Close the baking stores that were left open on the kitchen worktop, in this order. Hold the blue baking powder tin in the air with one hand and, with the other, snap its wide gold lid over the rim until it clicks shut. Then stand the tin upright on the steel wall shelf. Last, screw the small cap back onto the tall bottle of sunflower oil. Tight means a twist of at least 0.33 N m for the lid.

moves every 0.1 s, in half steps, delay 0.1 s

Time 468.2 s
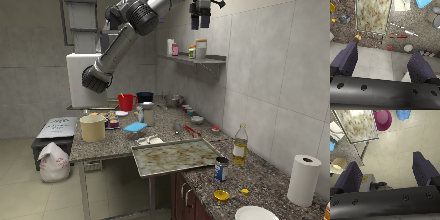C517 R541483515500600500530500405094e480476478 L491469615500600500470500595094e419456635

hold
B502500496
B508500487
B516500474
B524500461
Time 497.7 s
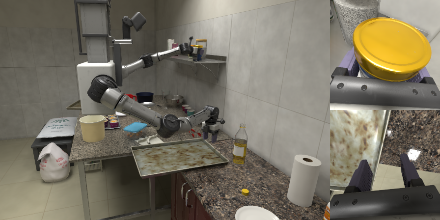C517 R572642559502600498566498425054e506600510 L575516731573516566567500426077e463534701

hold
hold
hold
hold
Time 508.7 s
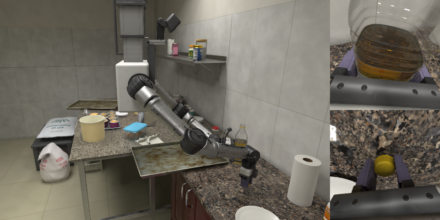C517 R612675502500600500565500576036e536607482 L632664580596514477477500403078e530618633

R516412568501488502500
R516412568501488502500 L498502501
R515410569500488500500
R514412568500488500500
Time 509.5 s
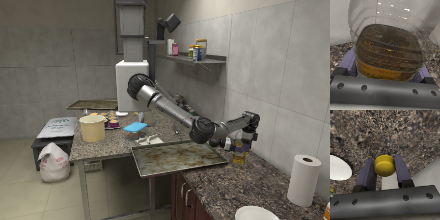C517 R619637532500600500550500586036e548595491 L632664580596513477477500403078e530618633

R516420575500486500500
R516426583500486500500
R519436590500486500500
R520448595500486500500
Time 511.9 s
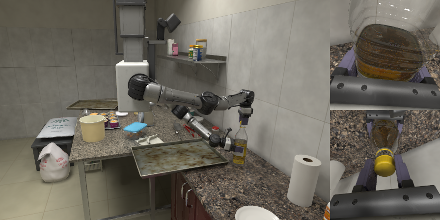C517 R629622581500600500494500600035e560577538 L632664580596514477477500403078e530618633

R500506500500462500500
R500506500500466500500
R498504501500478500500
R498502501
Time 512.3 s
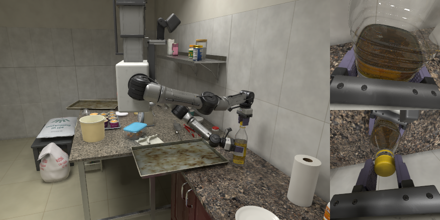C517 R629624581500600500471500596035e559577538 L632664580596514477477500403078e530618633

hold
hold
R500506500
R500514500
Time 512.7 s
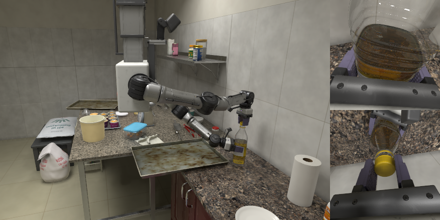C517 R629624581500600500471500596035e559577538 L632664580596514477477500403078e530618633

R498514501
R498508501500508500500
R500506500500544500500
R500506500500584500500
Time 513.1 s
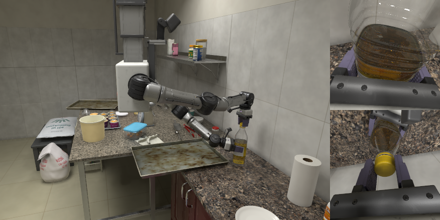C517 R629625581500600500483500599035e559578539 L632664580596514477477500403078e530618633

R498506501500606500500e500502500
R498506501500610500500
R498506501500610500500
R498506501500610500500
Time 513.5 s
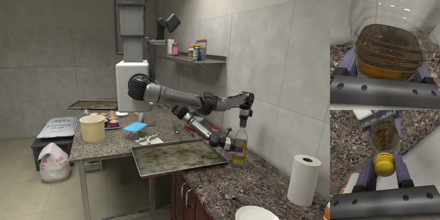C517 R629625581500600500548500588035e559578539 L632664580596514477477500403078e530618633

R498506501500610500500
R498506501502612499500
R498506501502612499500
R499504503500610500500
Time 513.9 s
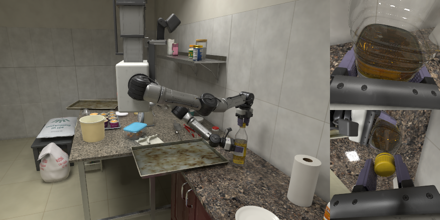C517 R629626581500600500599500517035e558580540 L632664580596514477477500403078e530618633

R501504502500610500500
R501504502502610499500
R500504500501610497500
R499504503499610498500 L497502499
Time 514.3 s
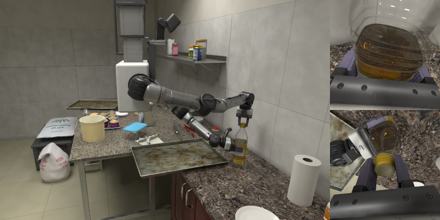C517 R629626581499600500581500442035e558581541 L632664580596514477477500403078e530618633

R501504502499612498500
R501504502499612498500e497500502
R500504500499610498500
R500504500499610498500
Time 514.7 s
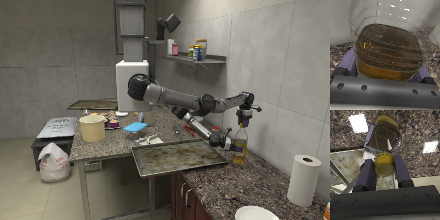C517 R629626581499600500515500401035e557581542 L632664580596514477477499403078e530618633

R500502500499610498500
R500502500499610498500
R500502500500612500500
R500502500500612500500
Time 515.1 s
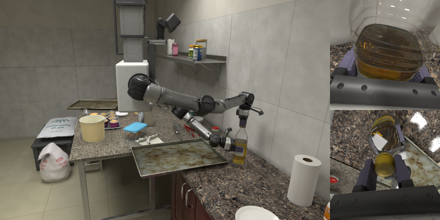C517 R629626581499600500439500420035e557583544 L632664580596514477477500403078e530618633

R499502498499610498500
R499502498500604500500
R500502500500584500500
R500500500498560501500
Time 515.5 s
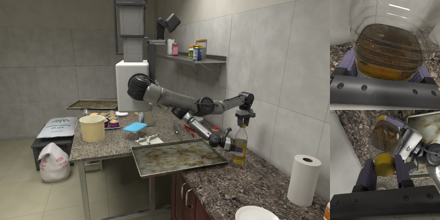C517 R629626581500600500402500479035e556584545 L632664580596514476476500403078e530618633

R499500498498534501500
hold
hold
R500500500500506500525 L500500500500494500516
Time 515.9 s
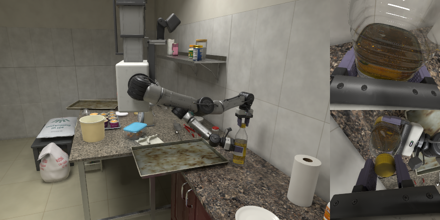C517 R629626581500600500400500490035e556584545 L632664580596514474474500403078e530618634

hold
hold
hold
hold
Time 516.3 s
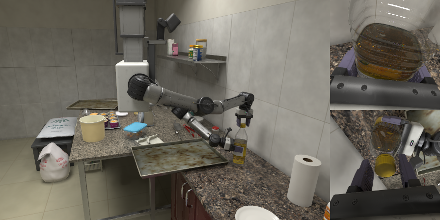C517 R629626581500600500400500492057e556584545 L632664580596514476476500403086e530618633

L502500499
R500498500 L500500500
R500488500 L491500501
R500470500 L477500505
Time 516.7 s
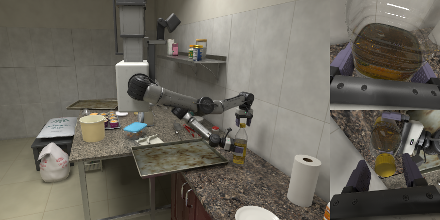C517 R629625581500600500400500493060e556584545 L631664580596514477477500403094e529618634

R496442498502500496500e505500475 L457498512
R489424495505500489500 L439494516
R480428492509500482500 L427490520e463528582
R473446489511500476500 L421486519e464522579
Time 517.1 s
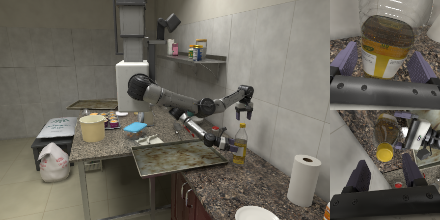C517 R627611580508600504401508493060e556588538 L620663583596514477477500403094e523624648

R476466489510500479500 L426480518
R483482492507500486500 L433478515
R492492496 L453480512
L471486507
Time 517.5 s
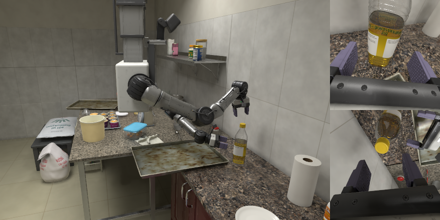C517 R623606579519598509402519494060e554595532 L606659586596514477477500403094e516627661

L489492502
L498498501
hold
L500500500
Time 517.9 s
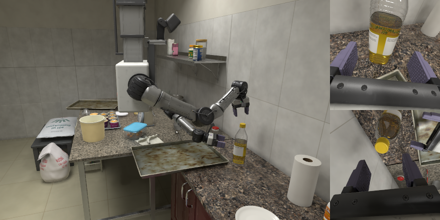C517 R623606579519598509402519494060e554595532 L604658587596514477477500403094e515628662

hold
hold
hold
hold
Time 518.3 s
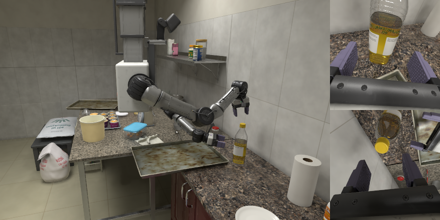C517 R623606579519598509402519494060e554595532 L604658587596514477477500403094e515628662

hold
hold
hold
hold
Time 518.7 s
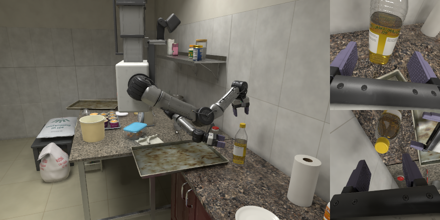C517 R623606579519598509402519494060e554595532 L604658587596514477477500403094e515628662

done
